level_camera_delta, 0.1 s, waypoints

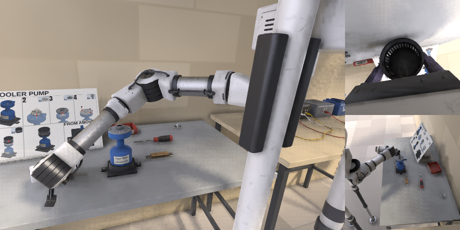R -389 383 558, -48 47 74, -84 0 -54, 92. Base. Camera 441, 1 31 95, 100 -4 0

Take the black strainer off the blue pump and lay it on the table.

R501506498500500500495 B499500500
